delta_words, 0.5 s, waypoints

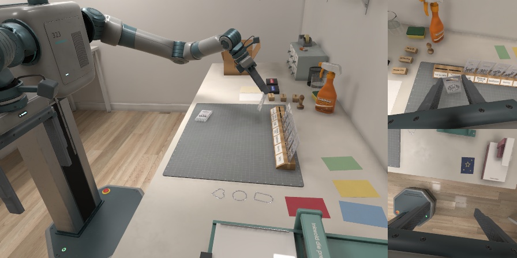R -328 323 402, 0 100 0, -22 0 -98, 128. L 277 421 1064, 55 82 -15, 1 -18 -98, 53. Base. Camera 564, -4 49 87, 100 7 0

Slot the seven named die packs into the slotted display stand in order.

R right 0 tipaway 0 L right 78 down 12 near 29 tipaway 6 cw 10 tipright 13 close 6 B500499500
